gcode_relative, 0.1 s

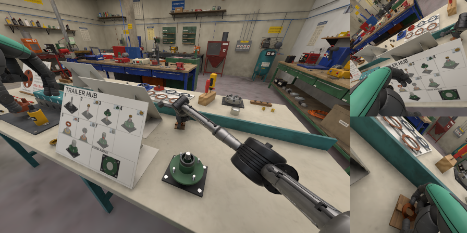R 711 -134 7, 0 0 -100, 92 -38 0, 18, tips 17 23 106, 17 69 108, 6 44 69, -10 40 62, -21 39 56. L 418 242 329, -1 0 -100, -100 8 1, 63, tips 15 -8 125, 24 -86 126, 7 -86 126, -10 -40 66, -21 -39 59. Base. Camera 151 -13 430, 83 -13 -53, -14 -99 2

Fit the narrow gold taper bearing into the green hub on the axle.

T1 G91 G1 X0.0 Y0.0 Z0.0 A0.0 B0.0 C0.0 S3.6
T1 M100 (thumb) 0.9 1.4 0.0
T1 M100 (middle) 0.0 0.0 -1.8
T1 M100 (ring) 0.1 -0.1 -1.2
T2 G91 G1 X0.0 Y0.0 Z0.0 A0.0 B0.0 C0.0 S63.3
